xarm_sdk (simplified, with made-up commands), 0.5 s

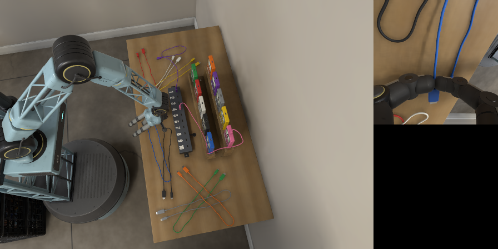R 582 169 31, -23 5 -97, -90 -38 19, 0, tips 0 -13 158, 30 119 162, 0 7 160, -30 118 162. Base. Camera 737 -374 1420, 2 35 -94, 100 -6 0
arm.set_servo_cartesian([582.4, 169.3, 31.2, 168.9, 7.5, -68.4])
arm.set_gripper_position(0)
arm.move_thumb(0.0, -13.3, 158.0)
arm.move_index(30.3, 118.7, 161.9)
arm.move_middle(0.0, 7.3, 160.4)
arm.move_ring(-30.3, 117.8, 162.3)
base.move(0.0, 0.0, 0.0)

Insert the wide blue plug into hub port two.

arm.set_servo_cartesian([580.5, 227.6, 34.3, 169.1, 2.0, -44.9])
arm.move_thumb(0.0, -10.6, 156.7)
arm.move_index(30.3, 119.0, 161.7)
arm.move_middle(0.0, 3.2, 158.2)
arm.move_ring(-30.3, 118.3, 161.9)
base.move(-0.1, 0.0, 0.0)
